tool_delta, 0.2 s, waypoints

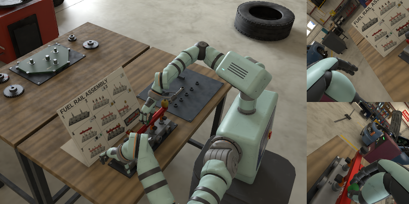R 1 1017 1030, -2 100 -5, -70 -5 -71, 8, tips 13 29 104, 20 49 105, 5 50 105. L -103 897 684, 0 100 0, 87 0 -49, 81, tips 13 10 103, 18 -89 104, 3 -89 105. Base. Camera 1170, 2 66 75, 100 -3 0

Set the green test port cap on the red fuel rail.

R500500500499498544492t501509497i499495498m500496499 L501500500500500500500 B500500500
